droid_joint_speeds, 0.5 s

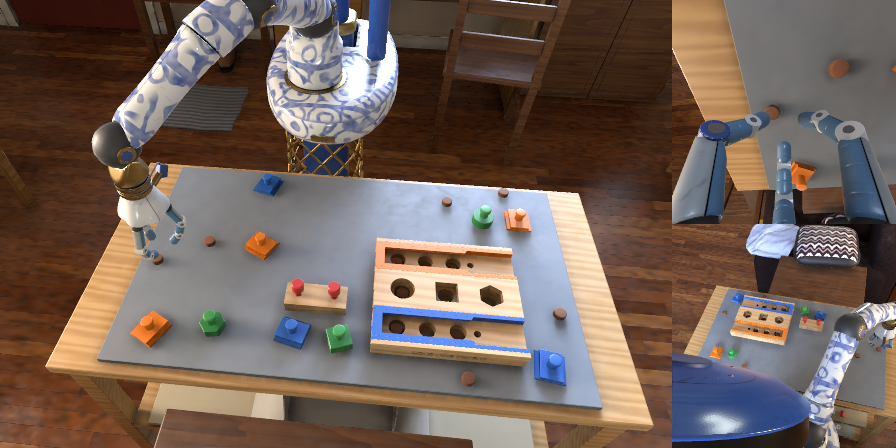R joints 10 57 -29 72 29 58 -98, 578 -255 77, 0 0 -100, 57 82 0, 38, tips 0 -27 147, 23 14 146, -23 14 146. Torso joints 536. Base. Camera 1152 157 843, -65 -6 -76, -10 100 1

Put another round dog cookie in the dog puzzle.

[0.08, 0.10, 0.02, -0.11, 0.01, 0.00, 0.00, 0.73, 0.000, 0.000, 0.000, 0.000, 0.000, 0.000, 0.000, 0.000, 0.000, 0.000, 0.000, 0.000, 0.000]
